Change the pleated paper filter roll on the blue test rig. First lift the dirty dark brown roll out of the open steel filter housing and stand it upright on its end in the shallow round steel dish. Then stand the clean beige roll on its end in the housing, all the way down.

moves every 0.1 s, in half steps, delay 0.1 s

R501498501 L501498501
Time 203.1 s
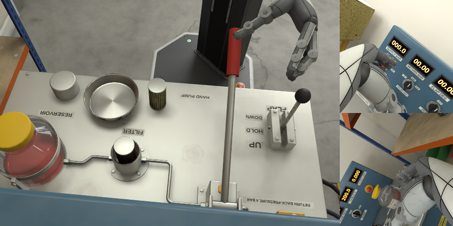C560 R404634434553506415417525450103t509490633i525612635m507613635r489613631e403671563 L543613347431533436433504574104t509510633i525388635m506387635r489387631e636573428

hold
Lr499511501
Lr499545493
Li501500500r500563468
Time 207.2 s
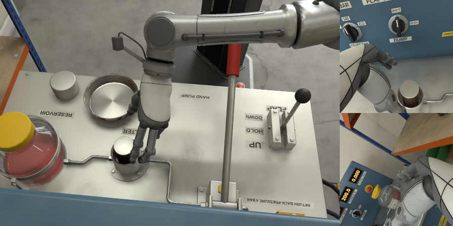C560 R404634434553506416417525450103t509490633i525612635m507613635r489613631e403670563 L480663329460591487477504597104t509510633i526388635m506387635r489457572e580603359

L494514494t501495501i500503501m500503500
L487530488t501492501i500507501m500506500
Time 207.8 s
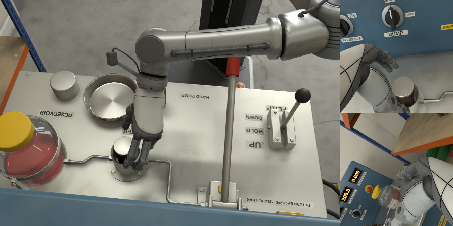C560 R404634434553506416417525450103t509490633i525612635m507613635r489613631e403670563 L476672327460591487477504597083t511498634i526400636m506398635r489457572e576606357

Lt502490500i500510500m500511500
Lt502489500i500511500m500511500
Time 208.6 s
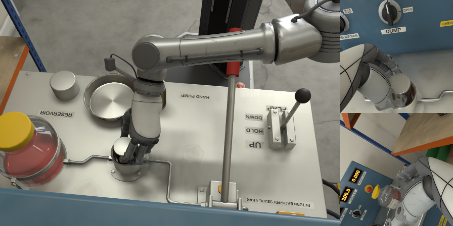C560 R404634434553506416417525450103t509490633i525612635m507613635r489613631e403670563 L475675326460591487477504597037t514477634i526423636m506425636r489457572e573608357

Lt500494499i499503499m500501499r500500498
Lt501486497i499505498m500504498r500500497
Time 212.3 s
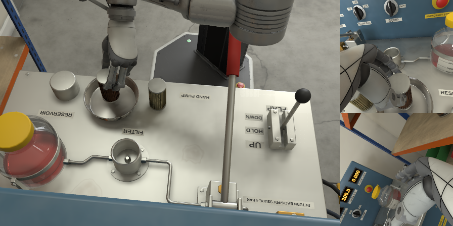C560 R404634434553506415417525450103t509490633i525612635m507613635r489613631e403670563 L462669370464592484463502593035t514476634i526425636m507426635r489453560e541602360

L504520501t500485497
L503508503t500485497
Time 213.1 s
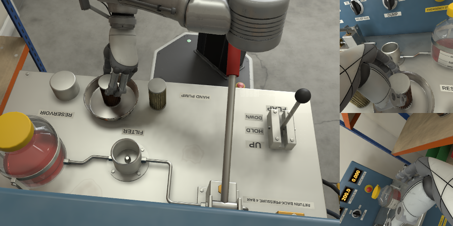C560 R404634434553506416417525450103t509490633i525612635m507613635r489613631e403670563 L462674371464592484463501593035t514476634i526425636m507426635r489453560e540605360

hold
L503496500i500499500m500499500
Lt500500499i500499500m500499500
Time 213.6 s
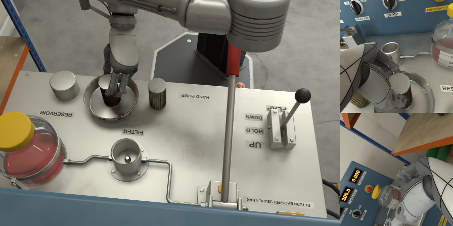C560 R404634434553506416417525450103t509490633i525612635m507613635r489613631e403670563 L462674370464592484463501593039t514479634i526423636m507424635r489453560e540605360

Lt498509500i499490499m500489500r500501505
Lt498510500i500489500m500488500r500501506
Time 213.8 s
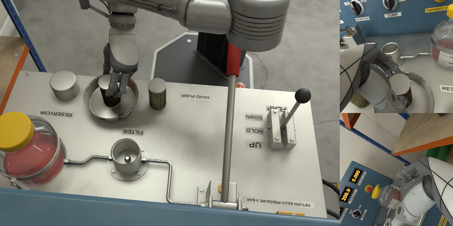C560 R404634434553506416417525450103t509490633i525612635m507613635r489613631e403670563 L462673371464592484463501593048t513482634i525418636m507419635r489454562e540605360

Lt499509500i500491500m500489500r500501506
Lt499505500r500501505
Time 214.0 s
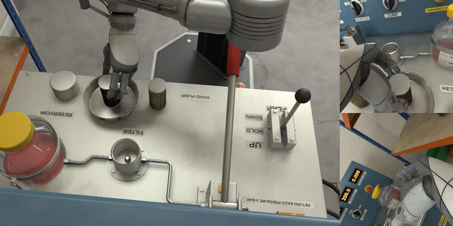C560 R404634434553506416417525450103t509490633i525612635m507613635r489613631e403670563 L462673371464592484463501593061t512489634i525411636m507412635r489454566e540605360

Lt500502500m500497500r500502504
L503496500r500501503
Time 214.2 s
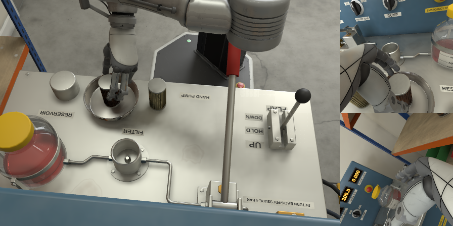C560 R404634434553506416417525450103t509490633i525612635m507613635r489613631e403670563 L462673371464592484463501593069t512492634i525407636m507407636r489455569e540605360

L507478501
L513458504
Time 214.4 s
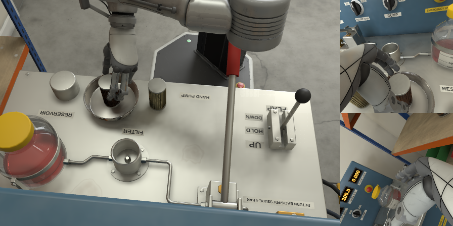C560 R404634434553506416417525450103t509490633i525612635m507613635r489613631e403670563 L462673370464592484463501593069t512492634i525407636m507407635r489456571e540605360

L534456505500498500500
L558466506500496500500
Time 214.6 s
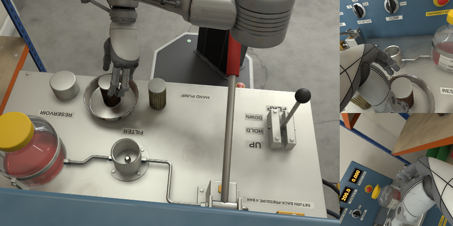C560 R404634434553506416417525450103t509490633i525612635m507613635r489613631e403670563 L463668371464592484463501593069t512492634i525407636m507407635r489456571e542603360

L584478505499492499500
L602486506500488497500e564474500
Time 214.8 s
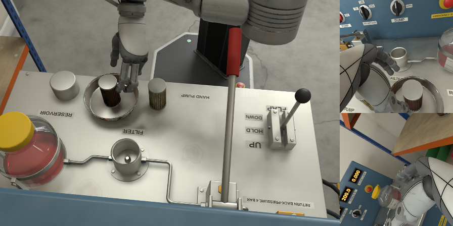C560 R404634434553506416417525450103t509490633i525612635m507613635r489613631e403670563 L470665372464592483461501592069t512492634i525407636m507407635r489456571e547601360

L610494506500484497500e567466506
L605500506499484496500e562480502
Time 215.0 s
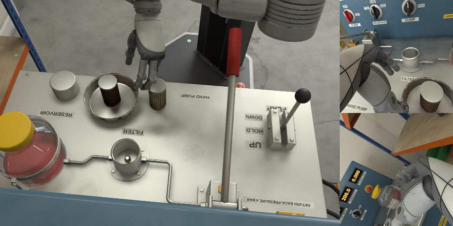C560 R404634434553506416417525450103t509490633i525612635m507613635r489613631e403670563 L481664372465592481457502590069t512492634i525407636m507407635r489456571e554598360

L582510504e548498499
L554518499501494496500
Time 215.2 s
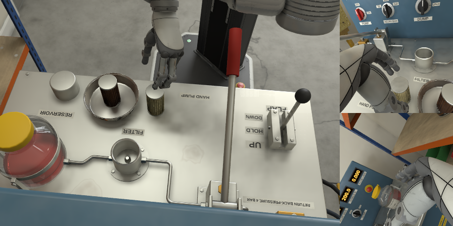C560 R404633434553506416417525450103t509490633i525612635m507613635r489613631e403670563 L492664373467592479452503588069t512492634i525407636m507407635r489456571e561595360

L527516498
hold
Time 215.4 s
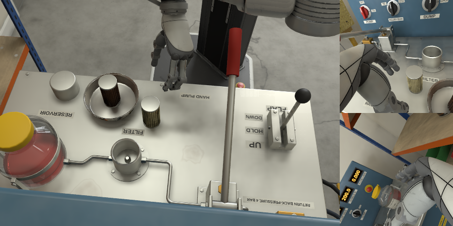C560 R404634434553506416417525450103t509490633i525612635m507613635r489613631e403670563 L496666372468592479451503587069t512492634i525407636m507407635r489456571e565596360

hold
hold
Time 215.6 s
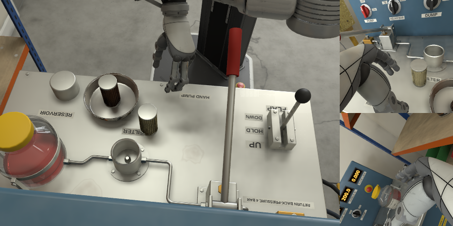C560 R404634434553506416417525450103t509490633i525612635m507613635r489613631e403670563 L496667372469593479451503587069t512492634i525407636m507407635r489456571e565596360

L495494479499498501500
L488490452499496501500
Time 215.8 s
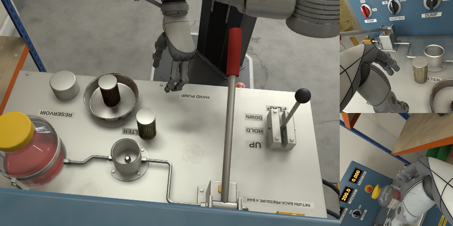C560 R404634434553506416417525450103t509490633i525612635m507613635r489613631e403670563 L496667372469593479451503587069t512492634i525407636m507407635r489456571e565596360

L482490427499492501500
L480494414499490501500
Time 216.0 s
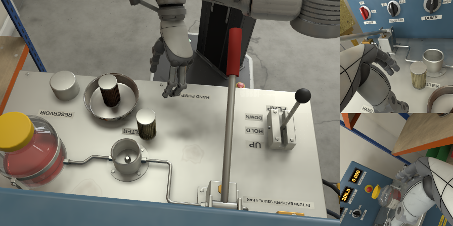C560 R404634434553506416417525450103t509490633i525612635m507613635r489613631e403670563 L495666366469592478449503586069t512492634i525407636m507407635r489456571e567597360

L480504420499492501500
L480516437497494503500t500498500m500502500
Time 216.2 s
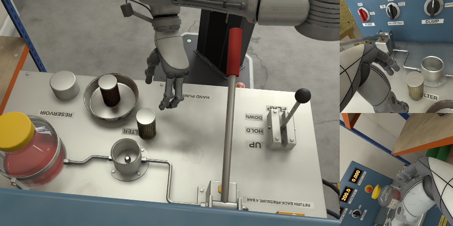C560 R404634434553506415417525450103t509490633i525612635m507613635r489613631e403670563 L492665356469592477446503584069t512492634i525407636m507407635r489456571e569598359

L481534459497496503500t501495500i500504500m500505500
L481548476499496501500t501492500i500507500m500508500
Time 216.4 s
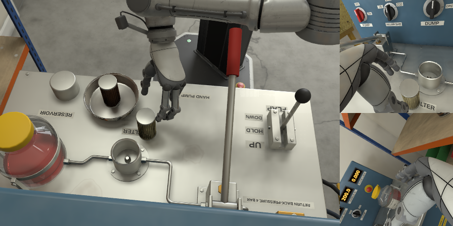C560 R404634434553506415417525450103t509490633i525612635m507613635r489613631e403670563 L490668350469592476444503583068t512491634i525407636m507408636r489456571e569599359

L484546488t502490500i500510500m500510500
L489536492t502489500i500511500m500511500e476512496
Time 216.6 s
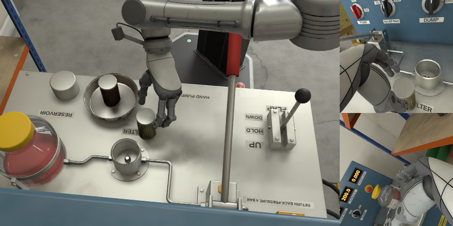C560 R404634434553506415417525450103t509490633i525612635m507613635r489613631e403670563 L488673348470592475443503582057t513486634i525412636m507413636r489456571e567602358

L494518497t502490500i500511500m500511500
L500504500t502491500i500511500m500505500
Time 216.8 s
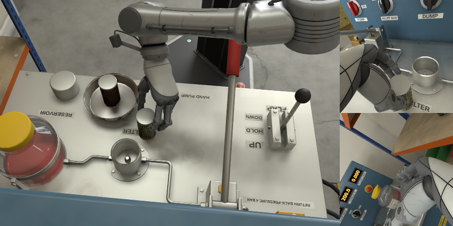C560 R404634434553506416417525450103t509490633i525612635m507613635r489613631e403670563 L487677347469592475443503582044t514480634i525419636m507420636r489456571e564603357

Lt501492500i500506499m500505499
Lt500499499i500503499m500502499
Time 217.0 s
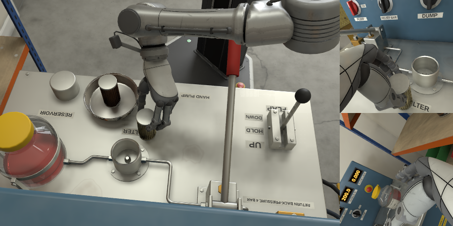C560 R404633434553506416417525450103t509490633i525612635m507613635r489613631e403670563 L487677347469592475443503582038t514477634i526423636m507424636r489456571e564603357

Lt500494498i499505498m500504498r500500498
Lt501488497i499507498m500506498r500500497
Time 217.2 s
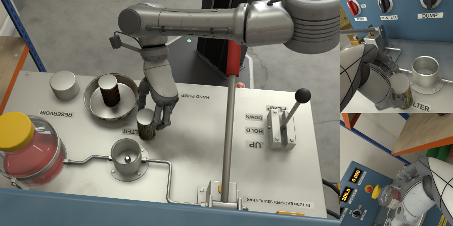C560 R404634434553506416417525450103t509490633i525612635m507613635r489613631e403670563 L487677347469592475443503582038t514478634i526423636m507425635r489456571e564603357

Lt501486498r500500497
Lt501486498i500507499m500506499r500500497
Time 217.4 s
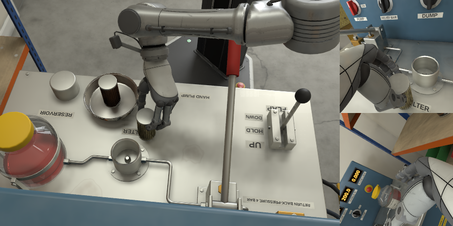C560 R404634434553506416417525450103t509490633i525612635m507613635r489613631e403670563 L487677347469592475443503582036t514477634i525424635m507426634r489456569e564603357

Lt501486498r500500497
Lt501487498r500500497
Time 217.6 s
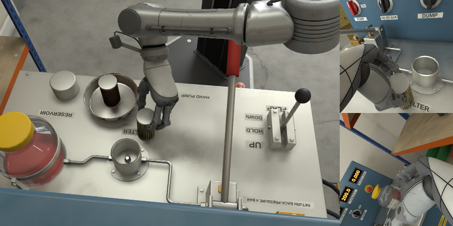C560 R404634434553506416417525450103t509490633i525612635m507613635r489613631e403670563 L487677347469592475443503582035t514476634i526424635m507425635r489456567e564603357

L501494501t501487497r500499497
L501474501500502500500t501487497r500499497
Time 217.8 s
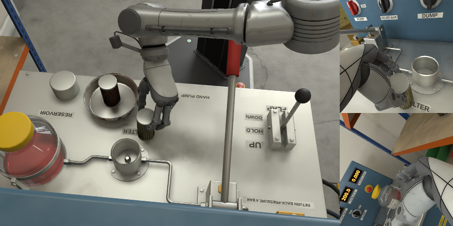C560 R404634434553506416417525450103t509490633i525612635m507613635r489613631e403670563 L487677347469592475443503582035t514476634i526424635m507425635r489456565e564603357

L501448499500506500500t501487497r500499497
L498422490499516501500t501487497r500499497
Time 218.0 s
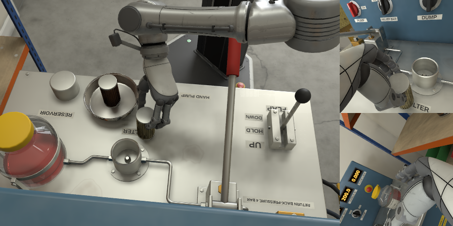C560 R404634434553506416417525450103t509490633i525612635m507613635r489613631e403670563 L487674347469592476444503583035t514476634i526424635m507425635r489455563e565602358

L493408479499524501500t501487497
L482418464500526500500t501487497i499508498r500499498
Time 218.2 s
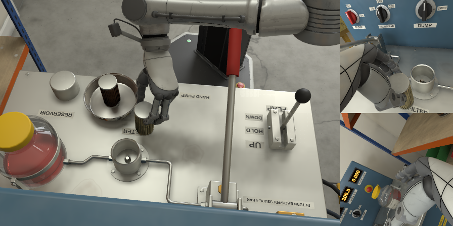C560 R404634434553506416417525450103t509490633i525612635m507613635r489613631e403670563 L486665346467592477450503586035t514476634i526424635m507425635r489455561e568599359

L473438447500526500500t501487497r500499499
L463468431500528500500t501487497
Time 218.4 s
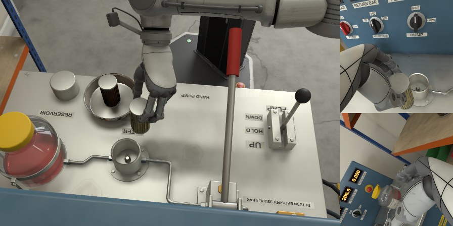C560 R404633434553506416417524450103t509490633i525612635m507613635r489613631e403670563 L484657342466592481458503591035t514476634i526424635m507425635r489454560e573597360

L459490424499528501500t501487498
L466510437499522501500t501487498
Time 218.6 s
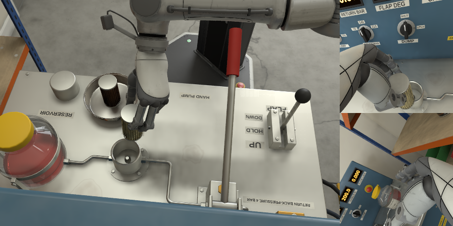C560 R404634434553506415417525450103t509490633i525612635m507613635r489613631e403670563 L479655334464592485468503595035t514476634i526424635m507426635r489454560e575597360

L479520458499514501500t501487498i499507499
L491516480t501487497
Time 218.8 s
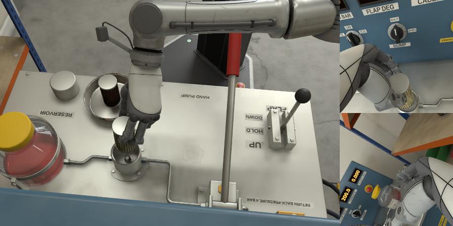C560 R404634434553506416417525450103t509490633i525612635m507613635r489613631e403670563 L476656328463592487475503597035t514476634i526424635m507426635r489454560e575599360

Lt501486497
Lt501487497
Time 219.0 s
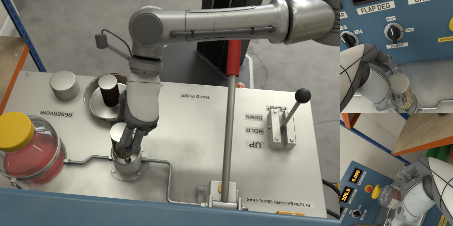C560 R404634434553506416417525450103t509490633i525612635m507613635r489613631e403670563 L475658326463592488476503597035t514476634i526424635m507426635r489454560e574600359

L501500501499500501500t501487497
L501500501t501487497
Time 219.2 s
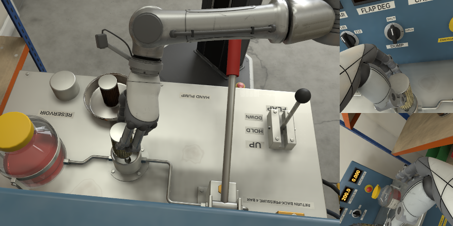C560 R404633434553506416417525450103t509490633i525612635m507613635r489613631e403670563 L475658326462592488476503597035t514476634i526424635m507426635r489454560e574600359

L501502501
L500518503500500494500e483500498
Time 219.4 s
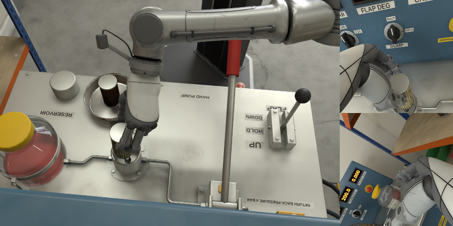C560 R404634434553506416417525450103t509490633i525612635m507613635r489613631e403670563 L475658326462592487476504597035t514476634i526424635m507426635r489454560e575600359

L499540504501500490500e472504495
L497554503
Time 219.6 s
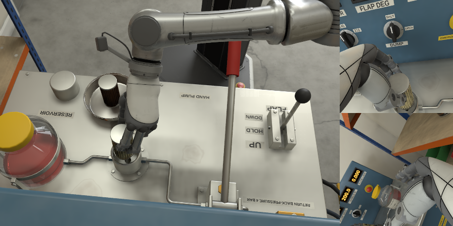C560 R404633434553506415417525450103t509490633i525612635m507613635r489613631e403670563 L475661326464593488476504597035t514476634i526424635m507426635r489454560e574600359

L500560503500500497500
L503550503
